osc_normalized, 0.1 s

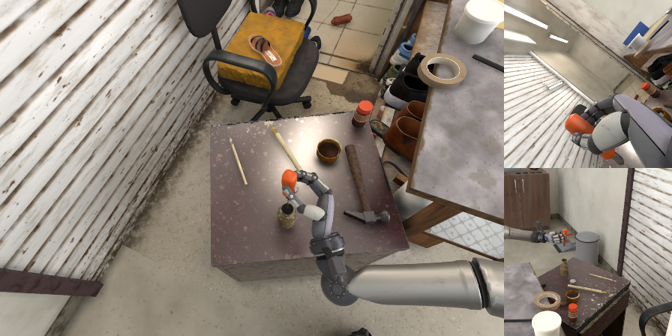R 594 6 281, 81 52 26, 54 -84 0, 21, tips 12 22 104, 18 55 105, 3 56 105, -11 54 102. Camera 412 122 768, 44 -10 -89, -35 -93 -7

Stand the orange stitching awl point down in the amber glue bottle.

[-0.001, -0.008, -0.046, 0.010, -0.008, 0.000, 0.86, 0.000, 0.000, 0.000, 0.000, 0.000, 0.000, 0.000, 0.000, 0.000, 0.000, 0.000, 0.000]
